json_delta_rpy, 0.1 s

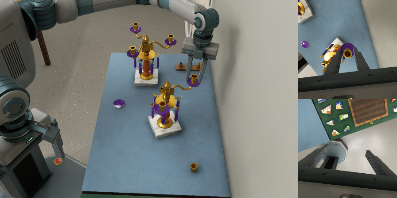R 478 -211 1180, 0 0 -100, 0 -100 0, 128. L 588 484 1008, -4 -5 -100, 97 22 -5, 40. Base. Camera 893 -414 1821, -35 61 -71, 87 50 0

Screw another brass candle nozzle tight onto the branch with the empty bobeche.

{"left": {"rotation": {"roll": -0.1, "pitch": -0.3, "yaw": -5.9}}}
